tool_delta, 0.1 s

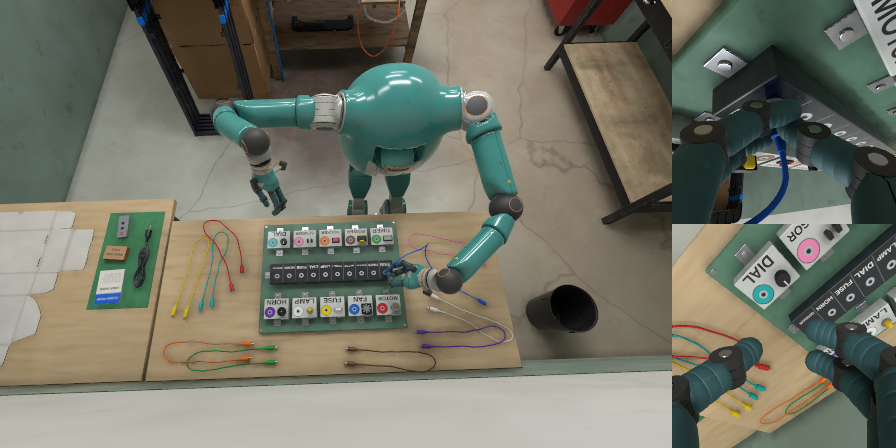R -207 898 427, 2 94 -33, 79 -22 -57, 28, tips 0 -23 145, 12 22 146, -12 22 146. L 178 1064 251, -56 78 27, -62 -18 -76, 0, tips 0 4 143, 12 3 143, -12 -14 147. Base. Camera 1951, -1 93 38, 100 1 0

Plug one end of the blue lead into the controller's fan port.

R500500500500500500501t500499500i500500500m500500500 L502499505500502500500t500476484i500515491m500529485 B500500500
